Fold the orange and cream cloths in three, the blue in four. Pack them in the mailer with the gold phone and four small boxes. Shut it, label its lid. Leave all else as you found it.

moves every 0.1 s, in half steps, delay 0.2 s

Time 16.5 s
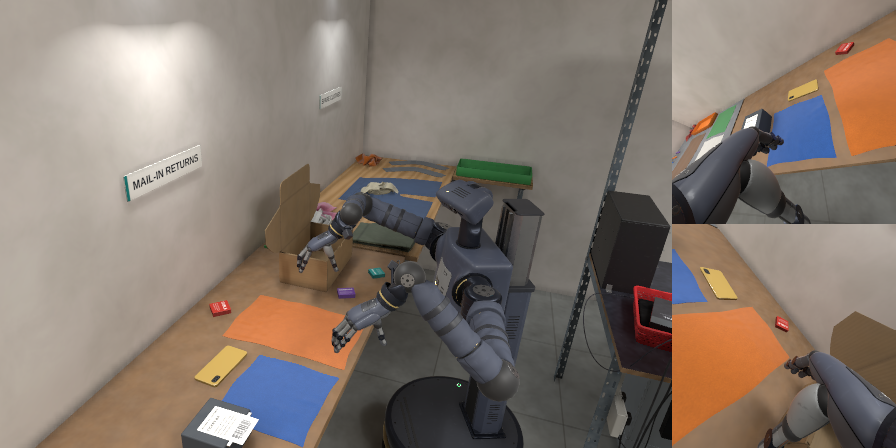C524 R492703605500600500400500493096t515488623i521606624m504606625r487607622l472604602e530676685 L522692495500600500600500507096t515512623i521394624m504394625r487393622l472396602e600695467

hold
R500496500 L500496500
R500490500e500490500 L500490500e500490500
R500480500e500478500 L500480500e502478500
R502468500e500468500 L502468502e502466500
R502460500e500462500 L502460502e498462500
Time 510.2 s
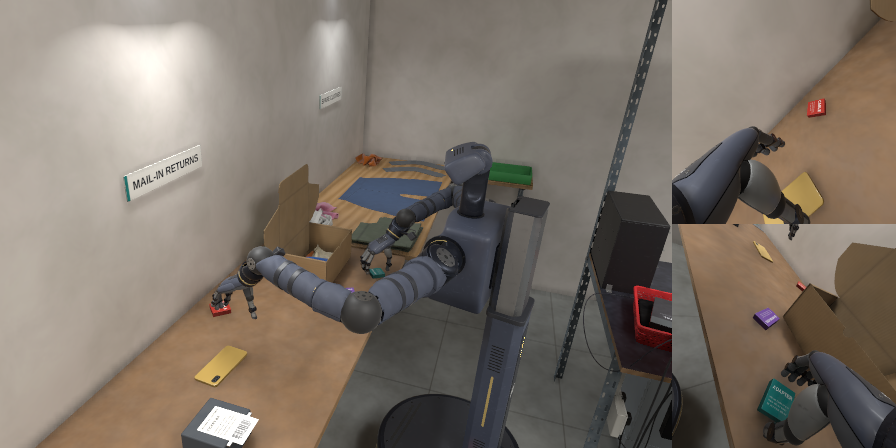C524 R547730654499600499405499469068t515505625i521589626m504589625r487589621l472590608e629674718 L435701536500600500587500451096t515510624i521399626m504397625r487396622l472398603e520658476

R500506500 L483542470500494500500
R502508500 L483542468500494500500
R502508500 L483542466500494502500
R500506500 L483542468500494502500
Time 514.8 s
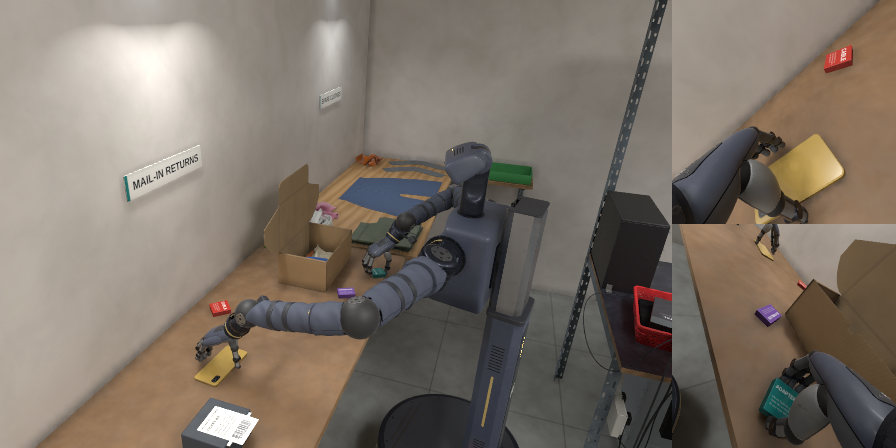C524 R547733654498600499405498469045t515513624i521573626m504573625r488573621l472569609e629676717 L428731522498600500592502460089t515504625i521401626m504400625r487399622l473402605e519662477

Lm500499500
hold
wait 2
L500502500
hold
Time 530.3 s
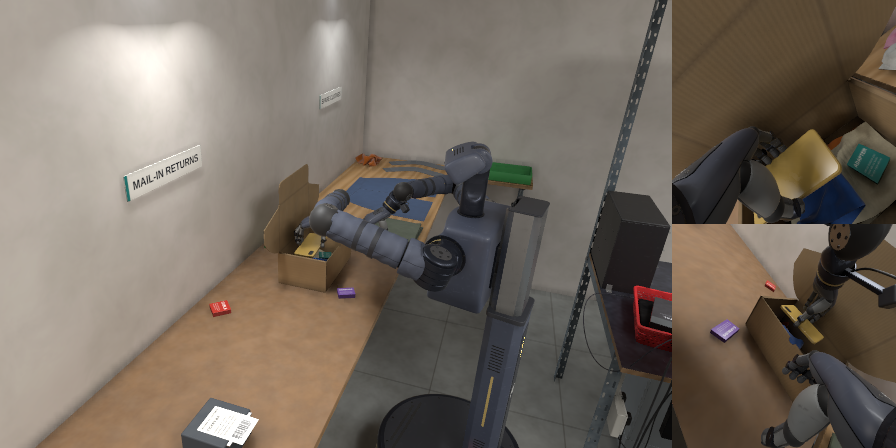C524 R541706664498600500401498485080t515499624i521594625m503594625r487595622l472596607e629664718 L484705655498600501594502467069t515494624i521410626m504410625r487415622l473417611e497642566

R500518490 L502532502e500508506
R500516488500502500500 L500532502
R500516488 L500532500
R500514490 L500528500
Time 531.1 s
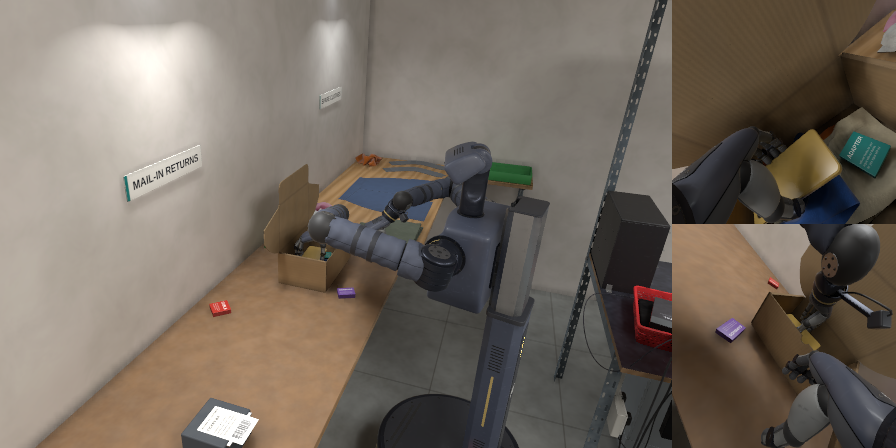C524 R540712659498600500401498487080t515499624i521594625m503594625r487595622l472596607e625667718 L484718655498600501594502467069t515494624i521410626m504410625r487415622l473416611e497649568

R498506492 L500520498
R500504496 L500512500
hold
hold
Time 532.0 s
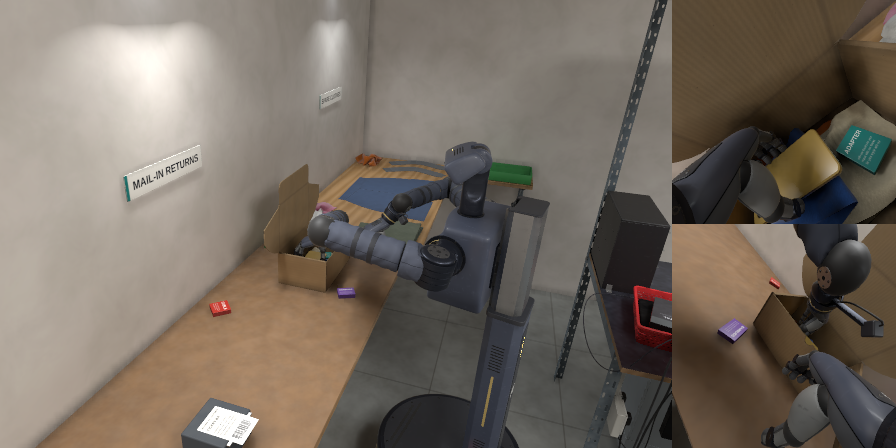C524 R540714658498600500401498487080t515499624i521594625m503594625r487595622l472596607e624668718 L484723655498600501594502467069t515494624i521410626m504410625r488415622l474418611e496651569

L500510498
L502510498t501472497m500509499r500503499l499497498
L502510498
L502508500
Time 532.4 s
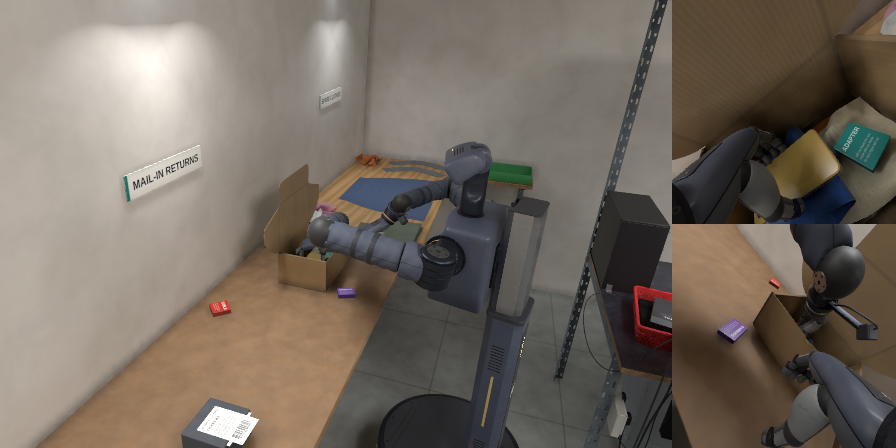C524 R540714658498600500401498487080t515499624i521594625m503594625r487595622l472596607e624668718 L484725655498600501594502467069t515494624i521410626m504410625r488415622l474418611e496653569

L500508500498498500500
hold
hold
hold
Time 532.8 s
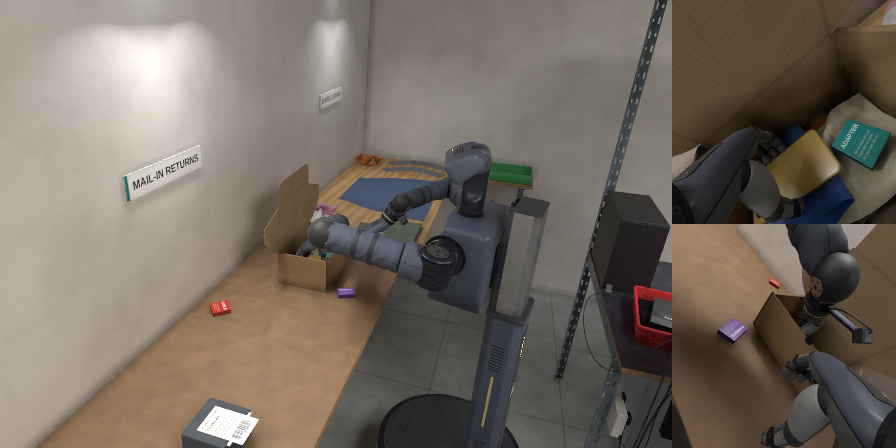C524 R540714658498600500401498487080t515499624i521594625m503594625r487595622l472596607e624668718 L484727655498600500595502468070t515494624i521410626m504410625r488415621l474418611e496654570

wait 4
L500500500t501475498i500513500m500508500r500502500l499496498
Lt500489501i500505501m500502500r500496501l499493498
Lt500504501i500496500m500495500r500490501l499490497
Lt500509500i500493500m500493500r500488500l499489497
Lt500510499i500493499m500493500r500491499
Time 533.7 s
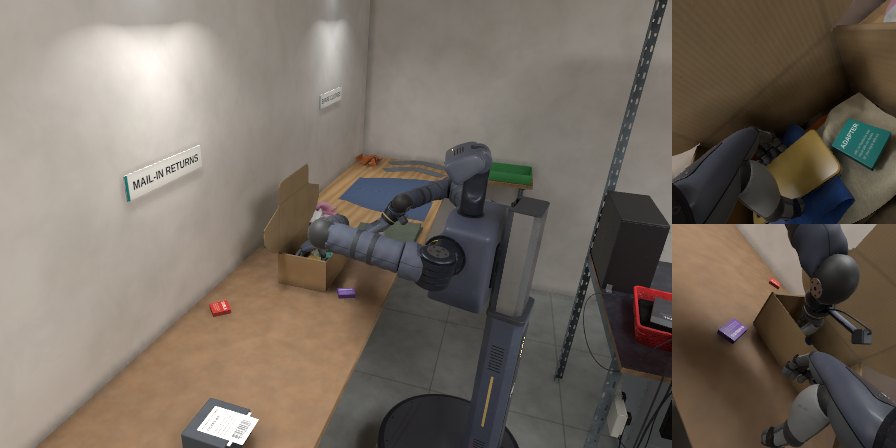C524 R540714658498600500401498487080t515499624i521594625m503594625r487595622l472596607e624668718 L484727655498600500595502468072t515495625i521408626m504408626r488411622l474415610e496654570

Lm500496500l499493498
Lt500503500i500499500m500499500r500498500l499493497
hold
hold
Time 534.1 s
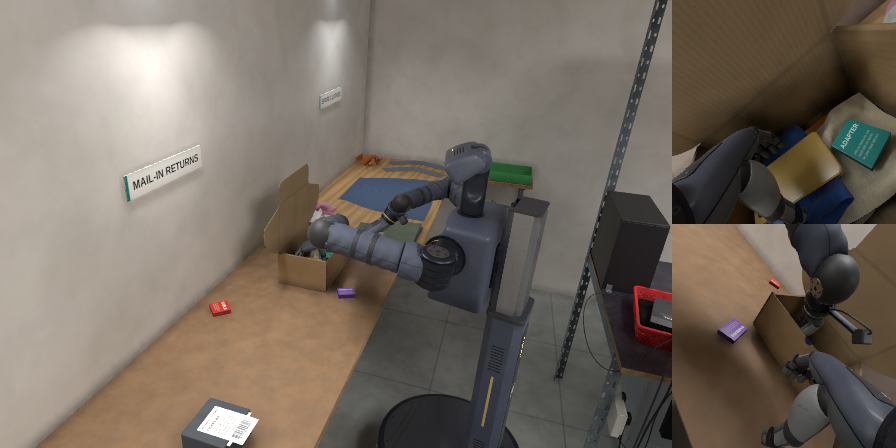C524 R540714658498600500401498487080t515499624i521594625m503594625r487595622l472596607e624668718 L484727655498600500595502468088t515504624i521402625m504402626r487402621l472405607e496654570

hold
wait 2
L502484498e500486494
L502468498502502498500e500478492
L500460500e500476490
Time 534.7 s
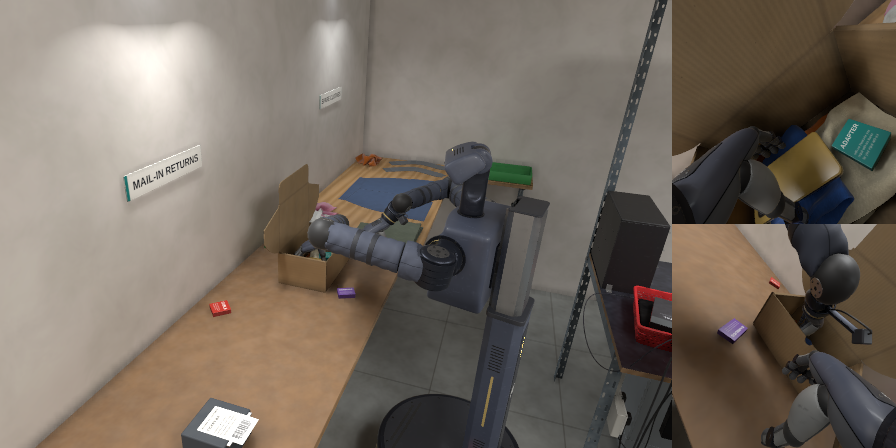C524 R540714658498600500401498487080t515499624i521594625m503594625r487595622l472596607e624667718 L484727655498600500595502468087t515504625i521403626m504402626r487402622l472402606e496653570

L500458498e502474494
L498448496500502500500
L500438492500504500500
L500430488500504500500
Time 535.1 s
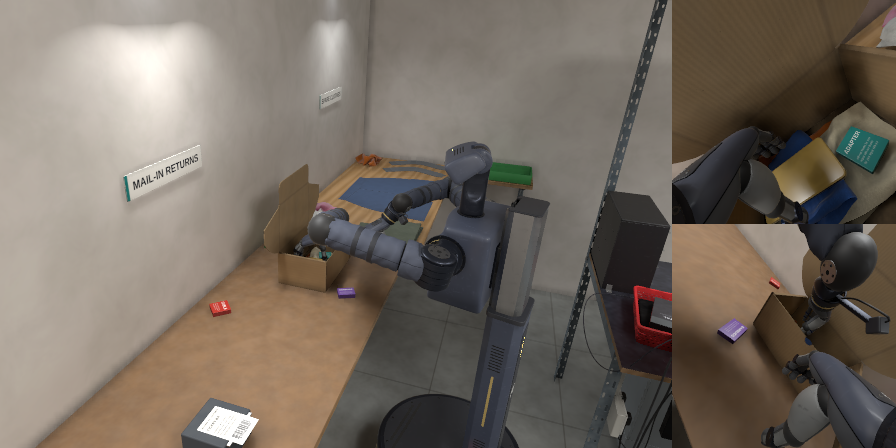C524 R540714658498600500401498487080t515499624i521594625m503594625r487595622l472596607e624667718 L484718654499600501594501467087t515504625i521403626m504402626r487402622l472402606e496647567

L500430488500504500500
L500432488500506500500
L500436490e506464480
L500460494
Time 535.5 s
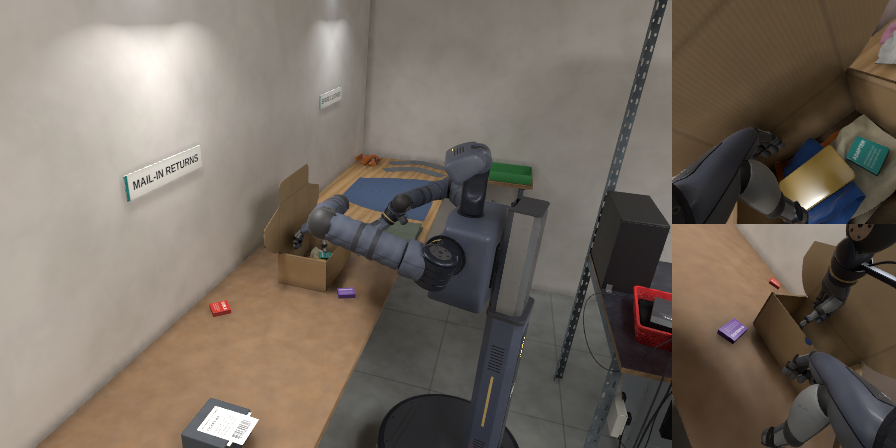C524 R540714658498600500401498487080t515499624i521594625m503594625r487595622l472596607e624668718 L484703652499600501593502463087t515504625i521403626m504402626r487402622l472402606e496640562

L500486498
hold
L500500500500502500500
L500500500
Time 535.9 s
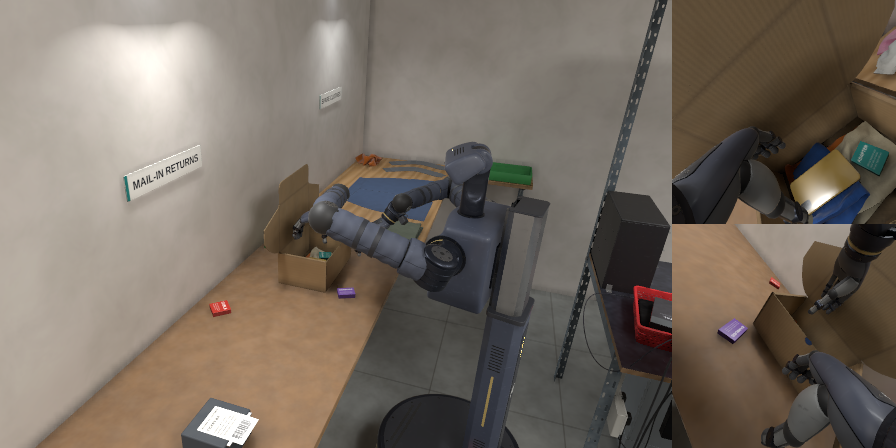C524 R540714658498600500401498487080t515499624i521594625m503594625r487595622l472596607e624668718 L484696651499600501593502462087t515504625i521403626m504402626r487402622l472402606e497637561

hold
R500498500 L502500498500502500500t500498500i500503500m500503500r500503500
R502494508 L514498482500512500500i500501500m500501500l500502501
R504488518 L527494465500524500500t500491501i500505501m500502500r500505500l500504502
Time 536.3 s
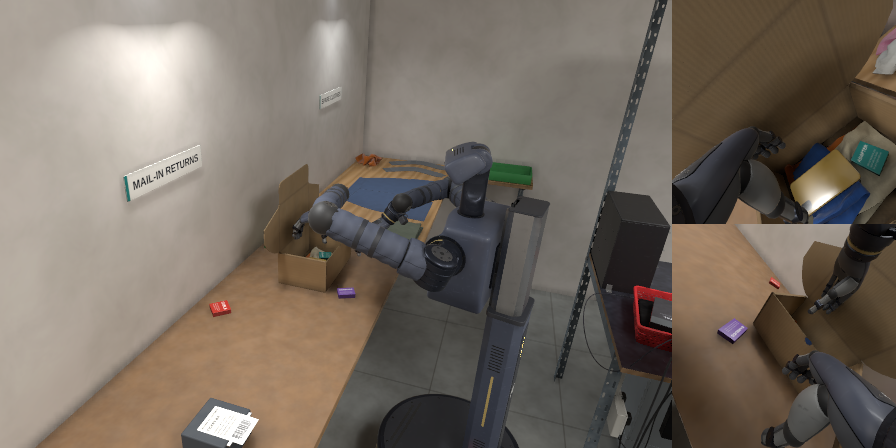C524 R540714658498600500401498487080t515499624i521594625m503594625r487595622l472596607e624668718 L484696651499600501592502461087t515504625i521403626m504402626r487402622l472402606e497637560

R506484522 L533492455500532500500t500498500i500503500m500504500r500503500l500501500
R506484520 L533492455500532500500r500504500l500502501
R506486522 L531492455498532500500t500501499i500501499m500505500r500503500l500503501
R504486522 L531492457498532500500i500503500m500505500r500505500l500504502e497498440
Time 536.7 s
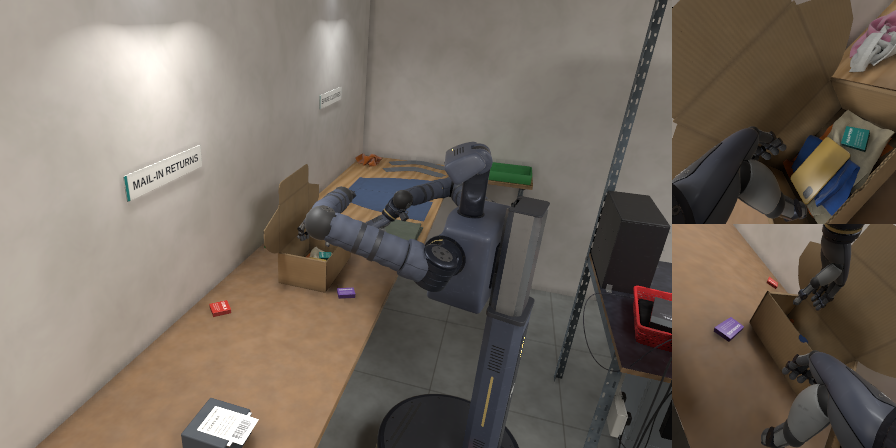C524 R541711662498600500401498487080t515499624i521594625m503594625r487595622l472596607e627666718 L490695644499600501583502445077t515499625i521408626m504406626r488407622l472405607e495637552

R504486522 L533492457500532500500t500498500i500504500e499500440
R506486522 L533494457500532500500t500497500i500505500m500505500r500505500l500504501e501502440
R506486522 L533494457500532500500t500497500r500503500l500503501e503504442
R506484522 L531496459498532500500i500503500m500503500
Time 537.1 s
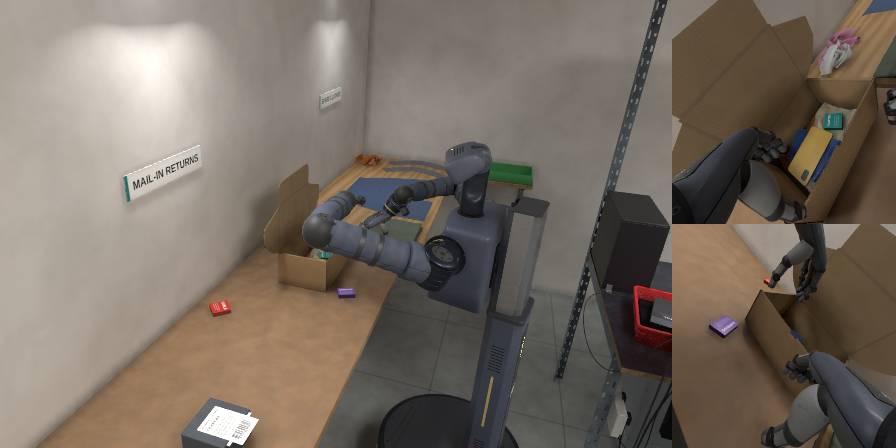C524 R542708666498600500401498487080t515499624i521594625m503594625r487595622l472596607e631665718 L497693634498600501568502427073t515499625i521411626m504411626r488412622l472409609e494637538

R507484526 L533504465498530498500t500497500i500502500l500501500
R509484532 L537514473500528498500t500497500
R511484534500500498500 L540520479500528498500t500497500
R513482534 L538520479500528500500t500497500i500501500r500501500
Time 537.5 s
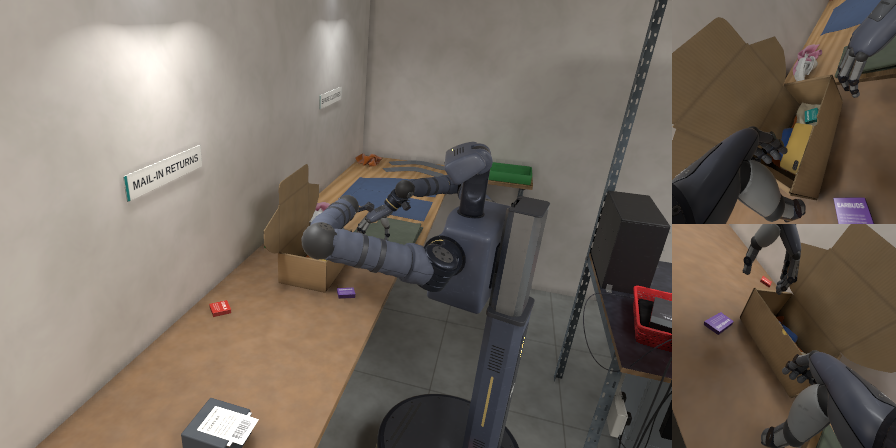C524 R544705672498600500401498487080t515499624i521594625m503594625r487595622l472596607e636664718 L504694626499600501549502413066t515495625i521414626m504415626r488414622l472412609e495639527

R513482532 L538520479500526500500t500499500m500501500
R513482532 L538520479500526500500t500493500i500505500m500503500l500501500
R511482532 L538520477500528500500t500499500i500501500m500501500e504508480
R511484530 L536524479500526498500t500493500i500504500m500502500
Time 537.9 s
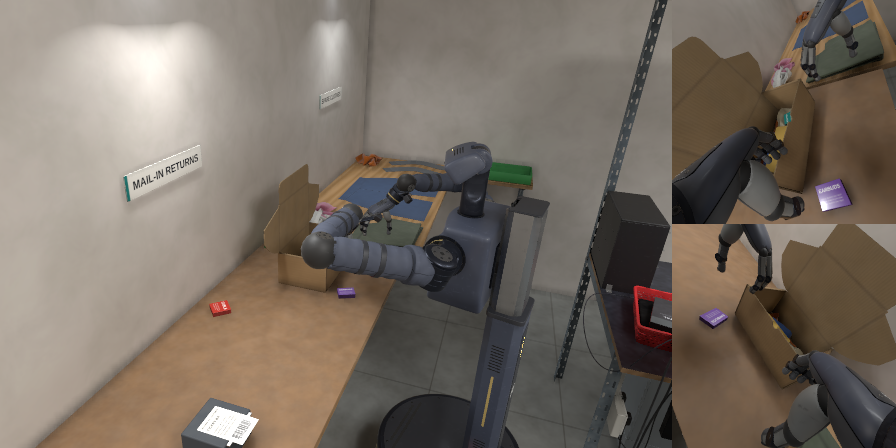C524 R546701679499600500401499486080t515499624i521594625m503594625r487595622l472596607e642663718 L513698622499600502530502405063t515493625i521415626m504415626r488415622l472412609e495643521

R508488524 L524538488500516498500t500501500i500498500m500499500
R506492518 L510554496500508500500
R504492516 L502560498
R504492516 L502562498
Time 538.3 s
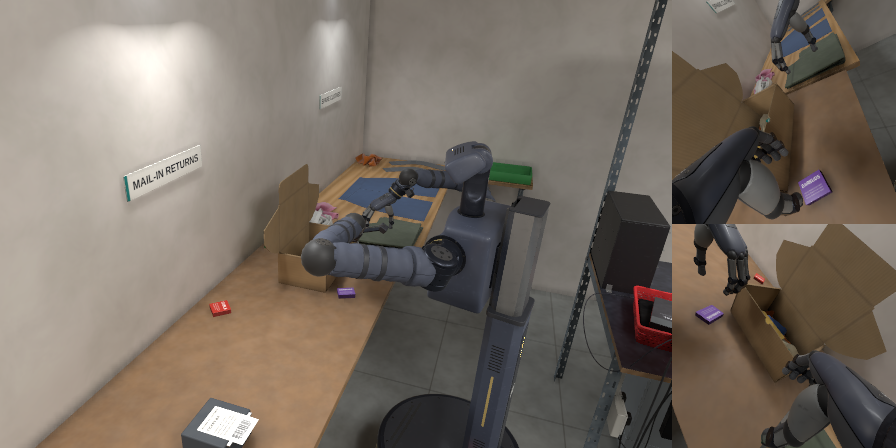C524 R549698685499600500401498487080t515499624i521594625m503594625r487595622l472596607e647662717 L519707618499600502515502401058t515489625i521417626m504416626r488415622l472413609e495647518

R506492514 L504560498
R506492512 L504558500500502500500
R502496508 L502550500e496522510
L500542500
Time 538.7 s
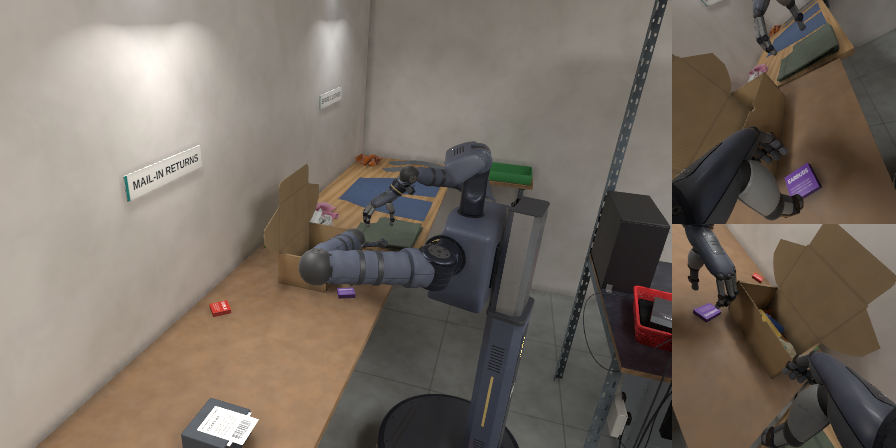C524 R550696688499600500401499487080t515499624i521594625m503594625r487595622l472596607e649662717 L519718618499600502514502401059t515490625i521416626m504416626r488415622l472413609e493653519

R500500500 L500536500
L500536500
L498534500
L500532498
